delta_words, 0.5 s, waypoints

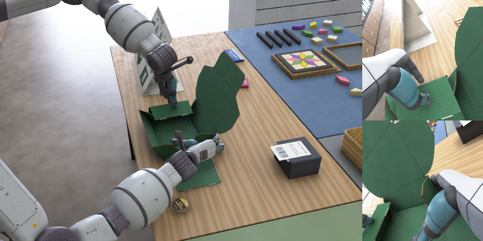R 18 903 1155, -28 34 90, 96 18 23, 119, tips 21 -24 146, 30 139 148, 8 139 149. L -68 844 1328, 18 98 -12, 34 -18 -92, 16, tips 23 -34 153, 22 -87 155, 9 -54 93. Base. Camera 941, -2 58 82, 100 4 0

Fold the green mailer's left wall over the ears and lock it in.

R away 1 tipaway 0t500500500i500500500m497501500 L right 1 down 6 away 1 tipaway 2 tipleft 1 open 1t501502501i500500500m500500500 B500500500
